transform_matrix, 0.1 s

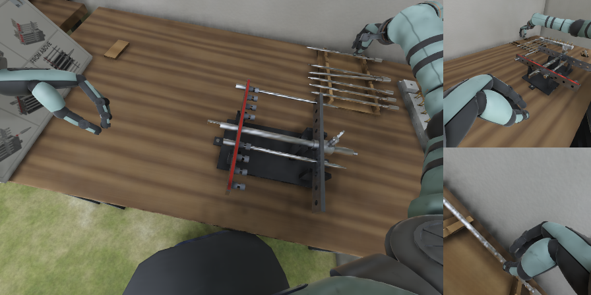R 660 -645 51, 17 -13 -98, 89 -41 21, 17, tips 13 25 104, 18 54 105, 3 54 105. L 416 114 160, -57 -39 -72, -66 74 12, 3, tips 13 -32 105, 18 -47 105, 3 -47 105. Base. Camera 213 -21 413, 42 -17 -89, -24 -97 7
right matrix: 0.430 0.887 0.169 0.660 0.902 -0.412 -0.131 -0.645 -0.047 0.208 -0.977 0.051; gripper: 0.017; thumb: 0.013 0.025 0.104; index: 0.018 0.054 0.105; middle: 0.003 0.054 0.105
left matrix: -0.492 -0.657 -0.571 0.416 -0.542 0.745 -0.390 0.114 0.681 0.118 -0.722 0.160; gripper: 0.003; thumb: 0.013 -0.032 0.105; index: 0.018 -0.047 0.105; middle: 0.003 -0.047 0.105
base: 0.000 0.000 0.000

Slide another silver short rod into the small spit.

right matrix: 0.438 0.884 0.165 0.663 0.897 -0.418 -0.140 -0.646 -0.055 0.209 -0.976 0.040; middle: 0.003 0.055 0.105
left thumb: 0.014 -0.032 0.105; index: 0.018 -0.047 0.106
base: 0.000 0.000 0.001
